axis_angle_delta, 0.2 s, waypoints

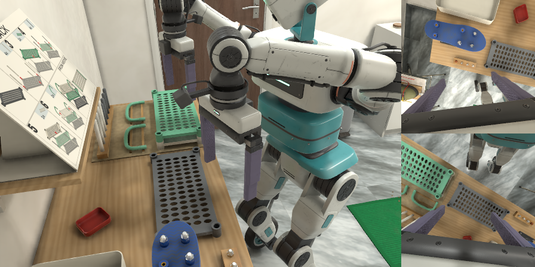R 415 -147 337, 0 0 -100, 0 100 0, 128. L 531 268 345, 0 0 -100, 0 -100 0, 128. Base. Camera 826 681 786, -41 -72 -56, -85 53 -5

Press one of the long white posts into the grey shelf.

right position: 0.1 0.1 0.0; rotation: -0.98 0.21 0.01 0.1
left position: 0.0 0.0 0.0; rotation: -0.57 -0.82 0.04 0.2
base: 0.0 0.0 -4.3
